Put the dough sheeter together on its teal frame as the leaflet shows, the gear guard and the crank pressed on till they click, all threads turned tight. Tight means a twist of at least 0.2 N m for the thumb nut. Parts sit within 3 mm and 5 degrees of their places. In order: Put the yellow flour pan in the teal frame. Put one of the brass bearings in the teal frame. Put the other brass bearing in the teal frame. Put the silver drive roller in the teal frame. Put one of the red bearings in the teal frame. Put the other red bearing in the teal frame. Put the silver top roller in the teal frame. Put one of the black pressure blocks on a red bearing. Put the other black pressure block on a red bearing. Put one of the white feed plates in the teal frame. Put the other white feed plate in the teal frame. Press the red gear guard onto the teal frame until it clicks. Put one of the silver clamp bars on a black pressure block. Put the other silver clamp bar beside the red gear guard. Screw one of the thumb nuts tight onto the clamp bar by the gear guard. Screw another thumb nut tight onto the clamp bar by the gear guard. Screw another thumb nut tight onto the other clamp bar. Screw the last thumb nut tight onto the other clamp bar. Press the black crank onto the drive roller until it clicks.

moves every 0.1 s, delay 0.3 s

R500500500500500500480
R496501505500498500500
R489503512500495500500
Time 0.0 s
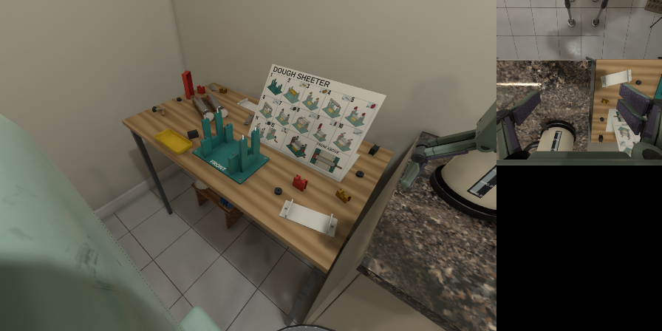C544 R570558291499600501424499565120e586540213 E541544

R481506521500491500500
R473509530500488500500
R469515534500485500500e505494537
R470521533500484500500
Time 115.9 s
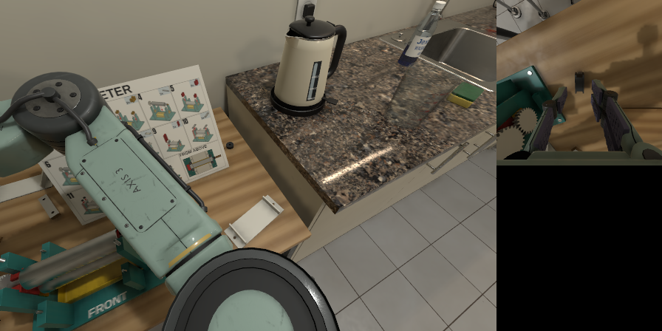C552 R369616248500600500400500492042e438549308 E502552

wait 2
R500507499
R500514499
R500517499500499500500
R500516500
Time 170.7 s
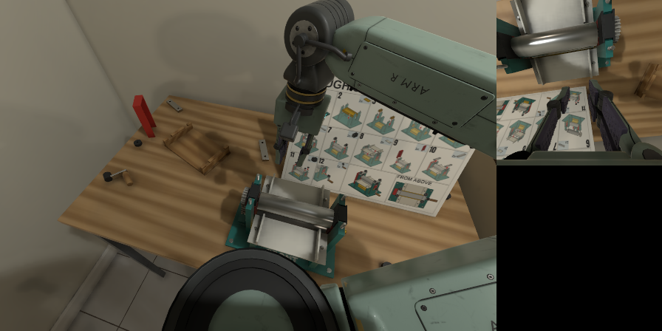C552 R520589327500600499411501545037e580540262 E502552

R456496527501510501500e473499547
R456497527501511500500e470501546
R455497527501511500500e467503545
R454498527501511501500e464499539
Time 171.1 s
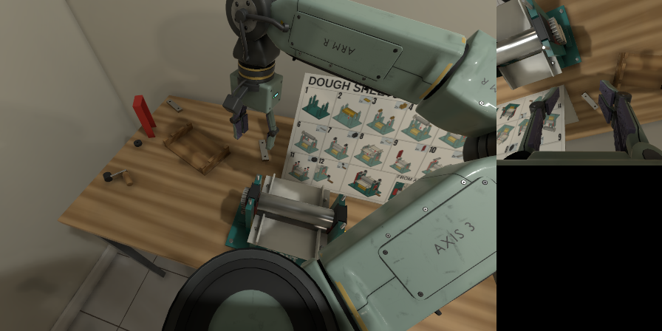C552 R500586339500600499420501559072e571539286 E502552

R454497527501511501500
R455497528501511500500e459500533
R455497528501511500500e458508534
R455498528501511500500e457505529
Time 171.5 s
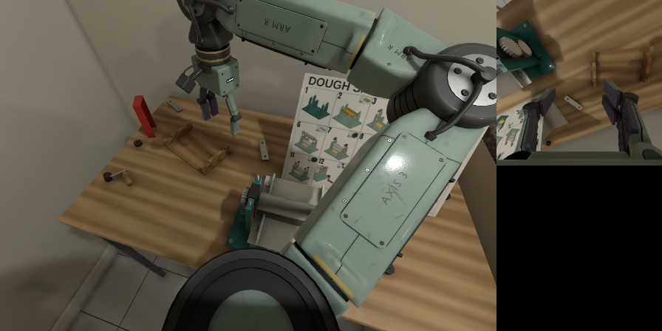C552 R480585351500600498431501572080e556538305 E502552

R456498527502511500500
R455498527502510501500
R456498528501510501500
R455498529501511501500
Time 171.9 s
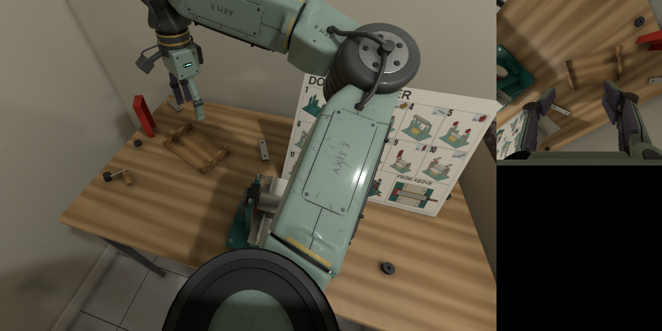C552 R460583363500600498444502583080e537539320 E502552

R455499528501511500500
R456499527502511500500
R456501528502510501500
R456504529501510501500
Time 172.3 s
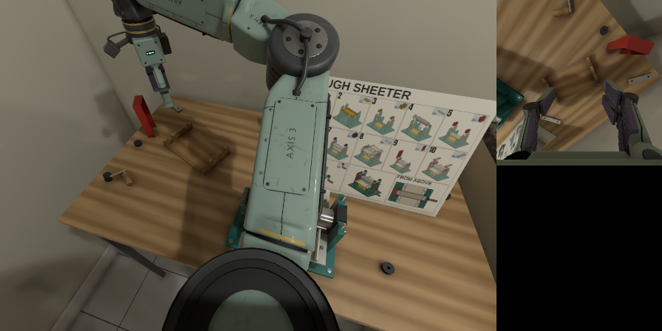C552 R440582375500600498459502591080e514539328 E502552

R461510525501509500500
R470516519502506500500
R481517514502503500500
R491515509502502500500
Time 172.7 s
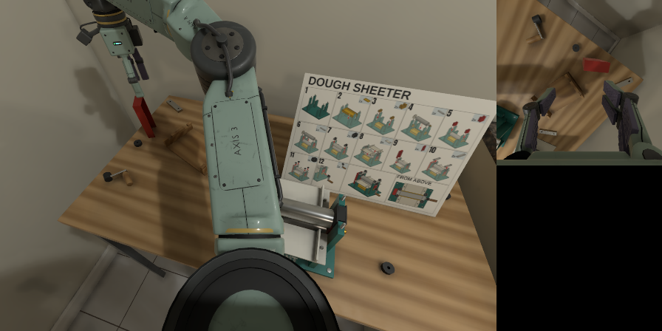C552 R420583387500600498474502597080e486543330 E502552

R497510505
R500506502
R500503501
hold
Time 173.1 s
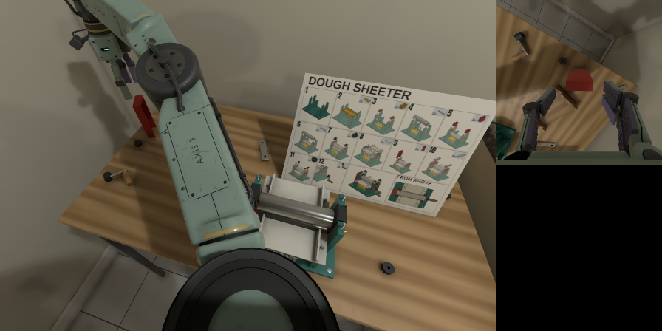C552 R411590393500600499481501598080e469549328 E502552

hold
hold
hold
hold
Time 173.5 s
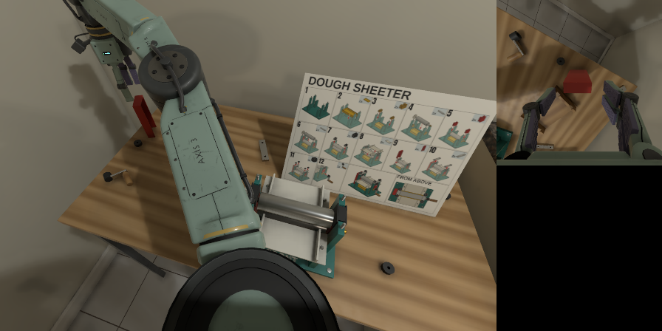C552 R410591393500600500481500598080e470549328 E502552

hold
R500510499500499500500
R501520499500498500500
R501527500500497500500
R500529499500497500500
R501531498499497500500e511509505
R501527499499496501500
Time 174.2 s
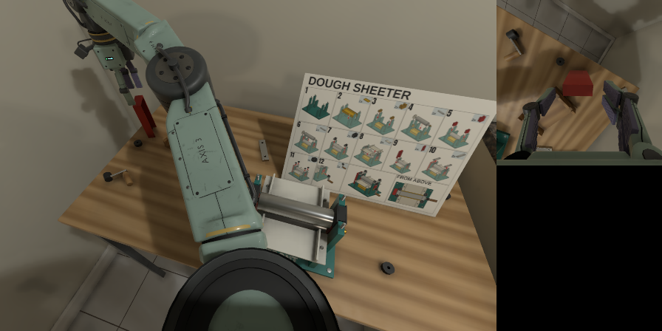C552 R410596393500600500479500598080e473551330 E502552

R501511500
R500494499500499500500
R499486499
R499488499500500500469
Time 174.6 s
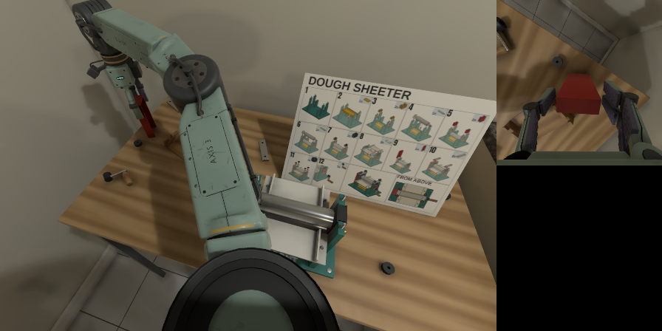C552 R411608393500600499474501597080e477555332 E502552

R500492500
R501495500
R500497500
hold
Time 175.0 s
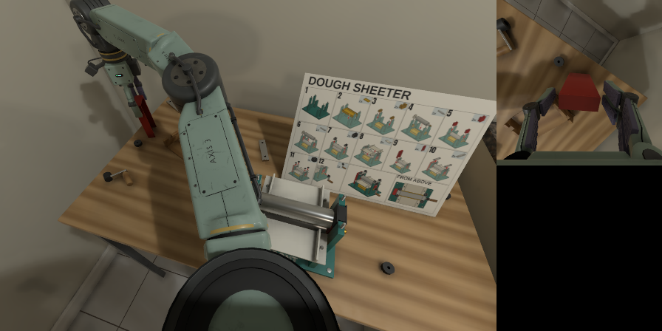C552 R411605392500600499473501596079e476553331 E502552

hold
hold
hold
hold
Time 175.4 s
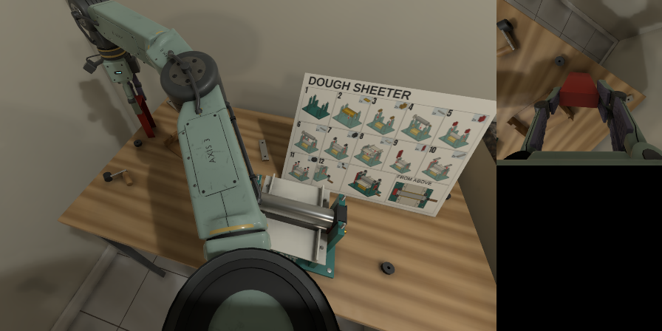C552 R411603392500600499473501596059e476553331 E502552

hold
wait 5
R501489499
R504478496
R513469487500502500500
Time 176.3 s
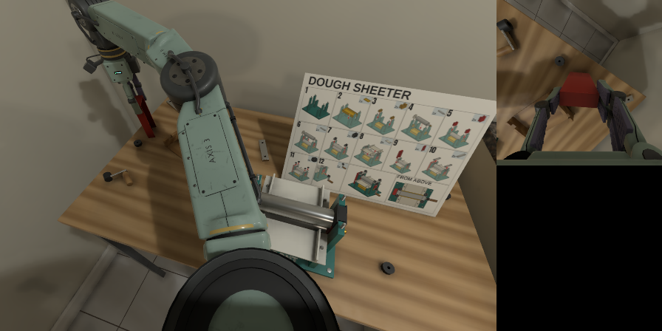C552 R411603392500600499473501596058e476553331 E502552

R523466478500504500500
R530468471500505500500
R534473467499506500500
R534479465498507500500
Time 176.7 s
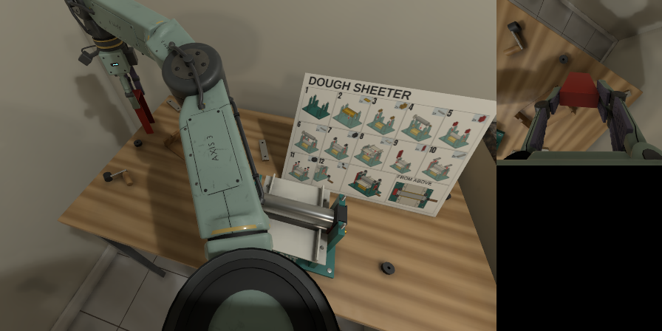C552 R413595390500600499474500597058e480548331 E502552

R536481464498508500500e549490493
R536481463499508499500e546493491
R537482464499507499500e544492487
R537483463498507499500e542499489
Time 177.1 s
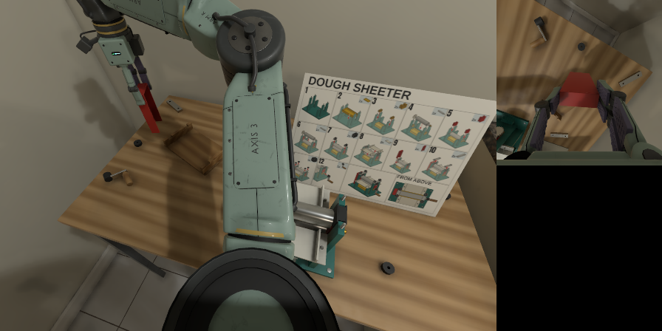C552 R427583376499600501483499599058e503537328 E502552

R536483464498508500500e540500488
R536484465498508500500
R537484463498508499500
R538485463499508499500
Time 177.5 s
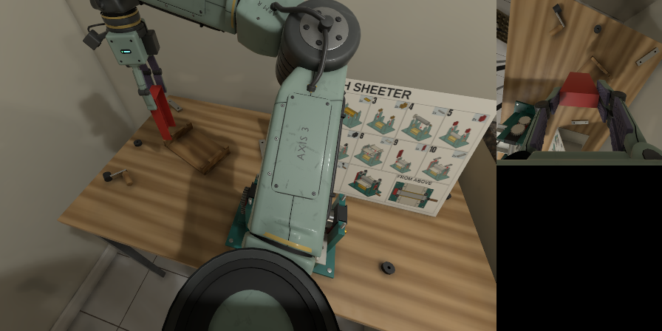C552 R443575360499600501494499600058e523535323 E502552

R537486463499508500500
R536486464498507500500
R537486463498507499500
R538488463499508499500
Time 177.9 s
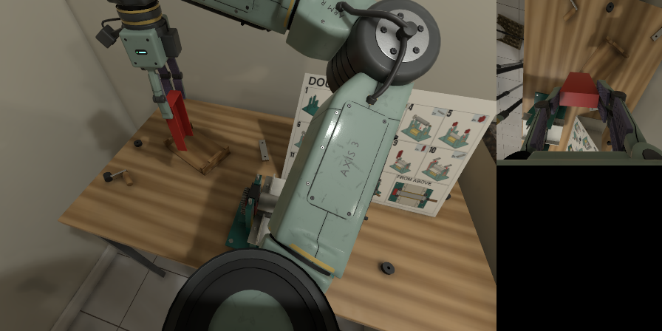C552 R459568344499600501507499600058e541532313 E502552

R538490464499508500500
R538492463498507500500
R538496464498507499500e530504460
R532505470499505499500e527507463
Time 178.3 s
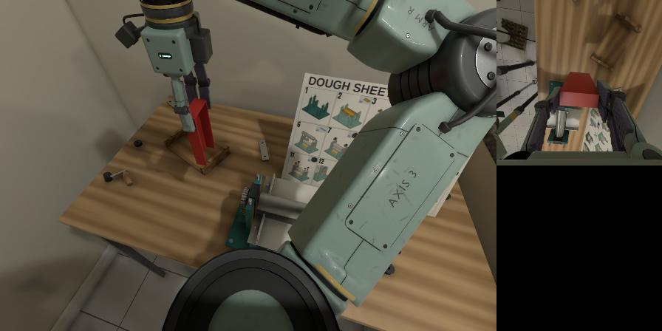C552 R475562328499600501518500598058e556530300 E502552

R524513477499503500500e522513473
R514515487
R506512495499501500500
R502508499
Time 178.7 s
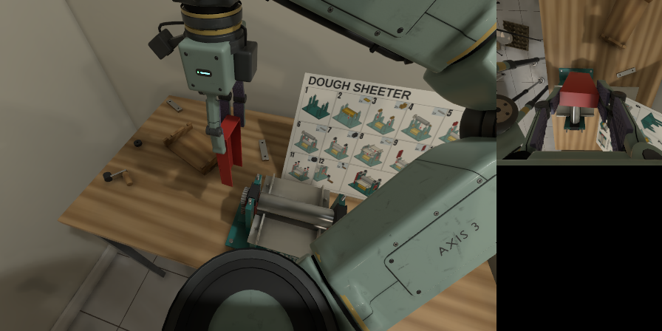C552 R491561313499600500527500596058e569533284 E502552

R500505500
R500502500
hold
hold
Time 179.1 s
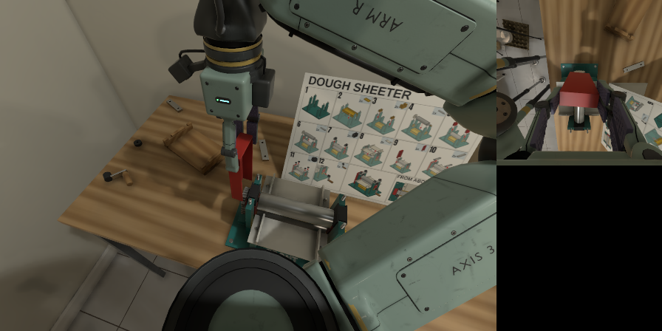C552 R495566310499600500529501596058e573537279 E502552

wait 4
R499501500500497500500
R498503501500495500500
R498509501500495500500
R499515501500495500500
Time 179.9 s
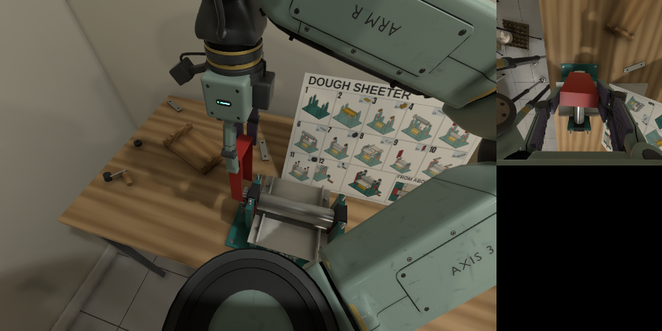C552 R495567310499600500529501596058e574537279 E502552

R500523500
R500530500
R500532500
R500532500
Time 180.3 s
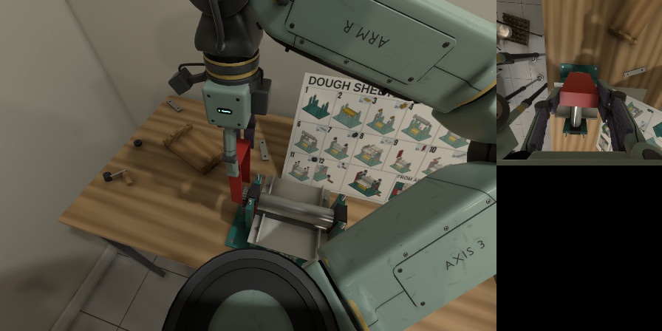C552 R494570310499600500521501598058e574540282 E502552

R500531500500500500500
R501529500
R501522500
R500516499
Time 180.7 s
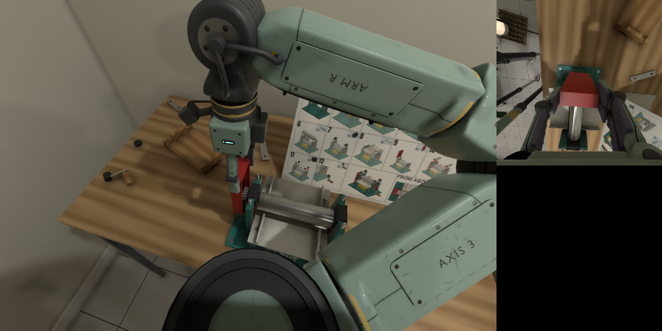C552 R494585310499600499521501598058e576547283 E502552

R500511499
R500510500
R501507500
R502505500
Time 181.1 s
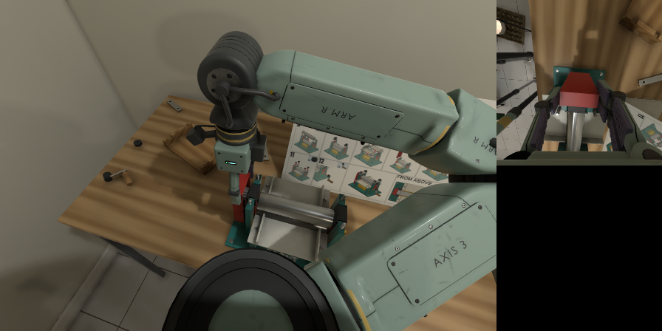C552 R494595310499600499521501598058e578552283 E502552

R502505499
R501507499
R500509500
R500511500
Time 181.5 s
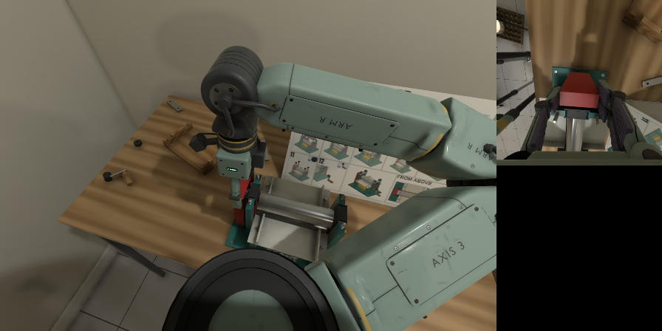C552 R494599310499600499521501598058e579554282 E502552

R501511500
hold
R500505501
R500499501
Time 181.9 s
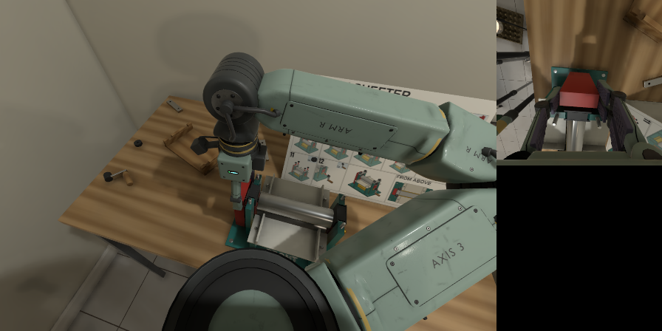C552 R494600310499600500521500598058e579555283 E502552

R500498501
hold
hold
R500498501499500500510
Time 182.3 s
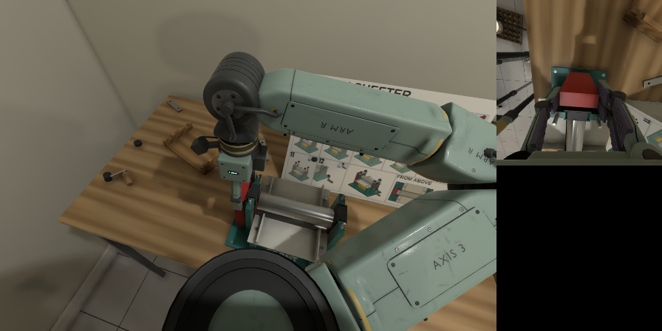C552 R494600309499600500521500598058e579554282 E502552

hold
hold
hold
R500494500
R500483500
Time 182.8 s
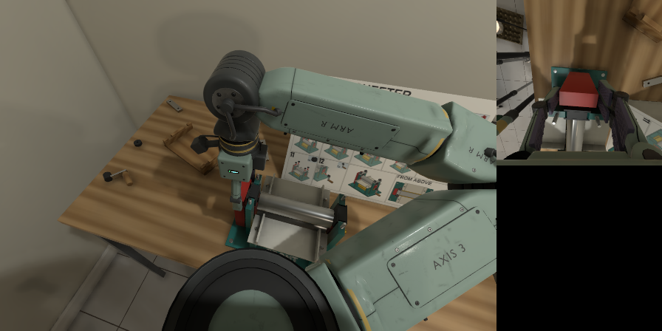C552 R495599310499600500521500598067e579554282 E502552

R500472506500503500500
R500466517500509499500
R501471526500515500500
R503484532500518500500
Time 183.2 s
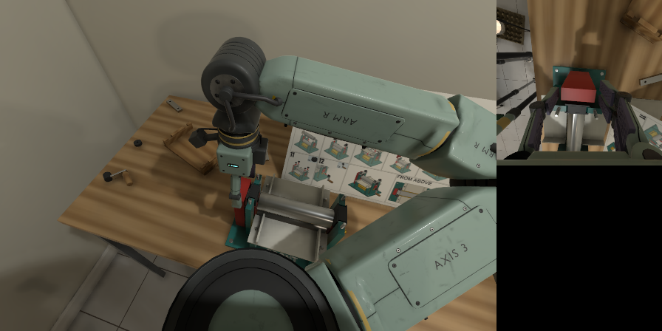C552 R495594310499600499522501598068e579553282 E502552

R506497536500519500476
R508506536501519499500
R510511537501519499500
R510513535501519500500
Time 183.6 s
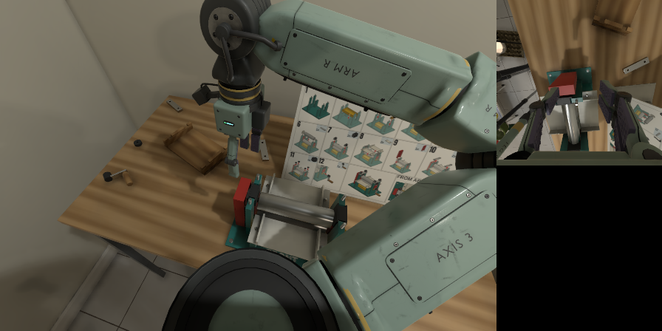C552 R496584322499600499543501590068e575544283 E502552

R510515536501520500500
R510517536501519500500
R510518535501519500500
R510518534501519500500
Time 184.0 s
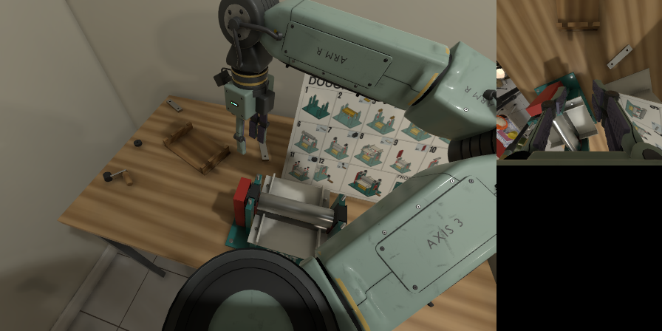C552 R500589338500600499568501574044e573542286 E502552

R510519533501519499500
R511521531501519499500
R511525529501519500500
R510529525502519500500
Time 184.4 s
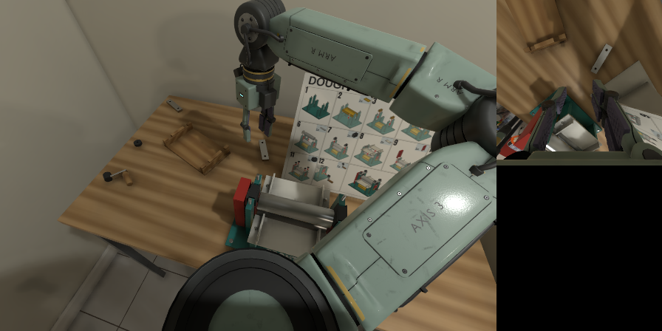C552 R504596353499600498586501551044e570543291 E502552

R510532521502518500500
R509532515501515500500
R506528510501511500500
R503520505501506500500
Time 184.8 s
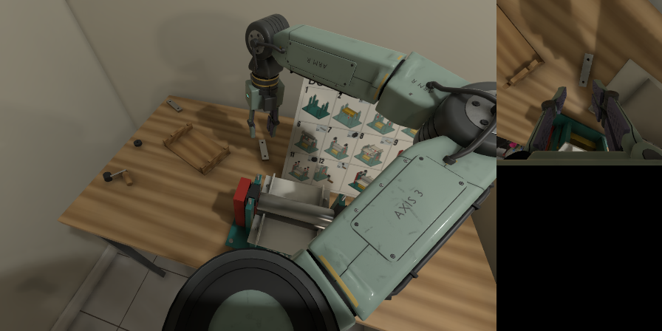C552 R509608365499600499597501524044e568546296 E502552

R501512502
R500507501500501500500
R500503501
hold
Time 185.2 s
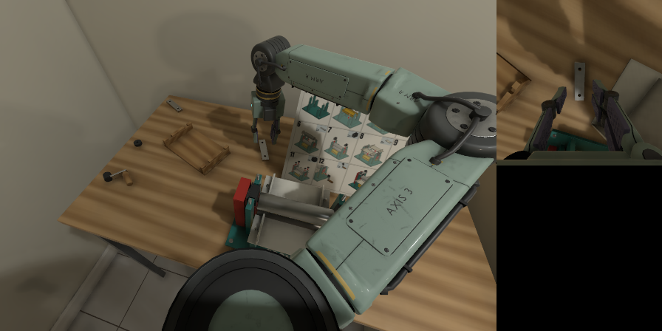C552 R511618369499600500599501510044e568551299 E502552

hold
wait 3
R500507499
R500515499
R500519499
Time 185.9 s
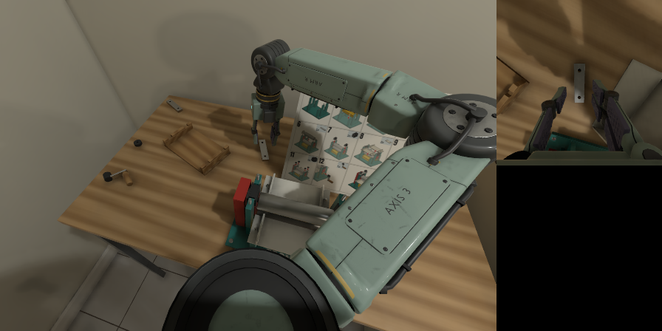C552 R511619369499600500600501510044e568552299 E502552

R500518499
R500515499
R500511499501500499468
R500506500
